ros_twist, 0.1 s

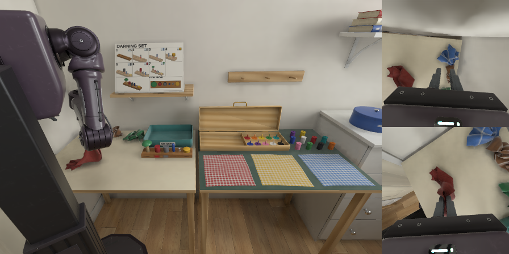R 343 -137 1022, 17 30 -94, 61 -78 -14, 5. L 546 23 1059, 43 -26 -87, 75 -44 50, 22. Base. Camera -652 -230 1482, 77 -42 -48, -48 -87 -2

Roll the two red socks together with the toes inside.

right_twist: {linear: {x: 0.024, y: 0.016, z: 0.001}, angular: {x: -0.17, y: -0.16, z: 0.62}}
right_gripper: {position: 0.000}
left_twist: {linear: {x: 0.000, y: 0.000, z: 0.000}, angular: {x: 0.00, y: 0.00, z: 0.00}}
left_gripper: {position: 0.022}
cmd_vel: {linear: {x: 0.000, y: 0.000}, angular: {z: 0.00}}
